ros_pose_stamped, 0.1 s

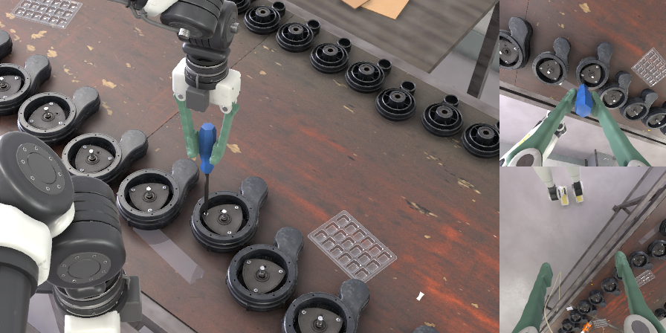R 425 86 405, 0 0 -100, 0 100 0, 124. L 570 569 196, -3 -13 -99, 88 -48 4, 23. Camera 503 -343 1241, 10 64 -77, 99 -12 3
right_pose: {position: {x: 0.4246, y: 0.0861, z: 0.4053}, orientation: {x: 0.001, y: 1.000, z: 0.001, w: 0.001}}
right_gripper: {position: 0.1240}
left_pose: {position: {x: 0.5703, y: 0.5685, z: 0.1958}, orientation: {x: 0.858, y: 0.510, z: -0.047, w: 0.050}}
left_gripper: {position: 0.0230}

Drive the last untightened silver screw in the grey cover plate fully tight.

right_pose: {position: {x: 0.4245, y: 0.0859, z: 0.4053}, orientation: {x: 0.001, y: 1.000, z: 0.001, w: 0.001}}
left_pose: {position: {x: 0.5729, y: 0.5676, z: 0.1958}, orientation: {x: 0.721, y: 0.689, z: -0.057, w: 0.040}}
left_gripper: {position: 0.0000}
